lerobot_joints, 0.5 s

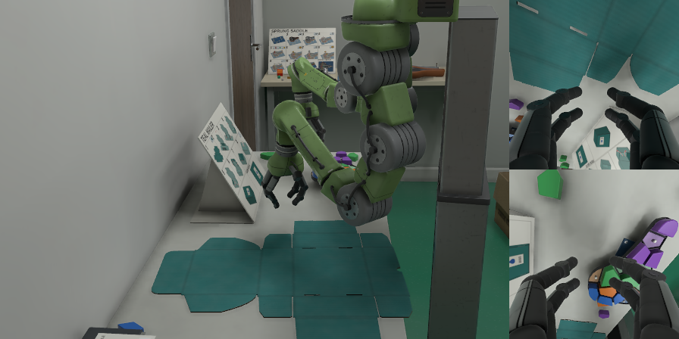R joints 47 -5 79 28 126 140 -131, 373 -511 119, -10 10 -99, -86 -51 3, 46, tips 19 -31 147, 18 31 147, -18 31 147, -18 -31 147. L joints -38 -21 36 110 125 147 16, 337 -31 116, 12 -19 -97, 83 56 -1, 36, tips 19 26 146, 18 -26 147, -18 -25 147, -18 25 147. Torso joints 720. Base. Camera -60 1510 769, 28 -90 -34, -96 -28 -3
{"right_j1.pos": 46.8, "right_j2.pos": -5.4, "right_j3.pos": 78.7, "right_j4.pos": 27.8, "right_j5.pos": 125.7, "right_j6.pos": 140.3, "right_j7.pos": -131.3, "right_grip.pos": 37, "right_thumb_x.pos": 18.6, "right_thumb_y.pos": -31.3, "right_thumb_z.pos": 146.8, "right_index_x.pos": 18.4, "right_index_y.pos": 31.0, "right_index_z.pos": 146.5, "right_middle_x.pos": -18.4, "right_middle_y.pos": 31.0, "right_middle_z.pos": 146.5, "right_ring_x.pos": -18.4, "right_ring_y.pos": -31.1, "right_ring_z.pos": 146.6, "left_j1.pos": -38.4, "left_j2.pos": -21.4, "left_j3.pos": 36.4, "left_j4.pos": 109.8, "left_j5.pos": 125.4, "left_j6.pos": 147.0, "left_j7.pos": 15.5, "left_grip.pos": 29, "left_thumb_x.pos": 18.6, "left_thumb_y.pos": 26.3, "left_thumb_z.pos": 146.3, "left_index_x.pos": 18.4, "left_index_y.pos": -25.7, "left_index_z.pos": 146.6, "left_middle_x.pos": -18.4, "left_middle_y.pos": -25.4, "left_middle_z.pos": 146.6, "left_ring_x.pos": -18.4, "left_ring_y.pos": 25.5, "left_ring_z.pos": 146.9, "t1.pos": 720.2, "forward.pos": 0.0, "left.pos": 0.0, "turn_left.pos": 0.0}

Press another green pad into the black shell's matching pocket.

{"right_j1.pos": 58.9, "right_j2.pos": 0.8, "right_j3.pos": 67.8, "right_j4.pos": 34.4, "right_j5.pos": 130.1, "right_j6.pos": 129.7, "right_j7.pos": -118.3, "right_grip.pos": 37, "right_thumb_x.pos": 18.6, "right_thumb_y.pos": -30.9, "right_thumb_z.pos": 146.8, "right_index_x.pos": 18.4, "right_index_y.pos": 31.0, "right_index_z.pos": 146.5, "right_middle_x.pos": -18.4, "right_middle_y.pos": 30.9, "right_middle_z.pos": 146.5, "right_ring_x.pos": -18.4, "right_ring_y.pos": -31.0, "right_ring_z.pos": 146.6, "left_j1.pos": -15.6, "left_j2.pos": -21.0, "left_j3.pos": 39.3, "left_j4.pos": 105.2, "left_j5.pos": 128.4, "left_j6.pos": 147.4, "left_j7.pos": -0.2, "left_grip.pos": 31, "left_thumb_x.pos": 18.6, "left_thumb_y.pos": 27.3, "left_thumb_z.pos": 146.3, "left_index_x.pos": 18.4, "left_index_y.pos": -27.5, "left_index_z.pos": 146.6, "left_middle_x.pos": -18.4, "left_middle_y.pos": -27.1, "left_middle_z.pos": 146.5, "left_ring_x.pos": -18.4, "left_ring_y.pos": 27.1, "left_ring_z.pos": 146.9, "t1.pos": 720.2, "forward.pos": 0.0, "left.pos": -0.1, "turn_left.pos": 0.0}
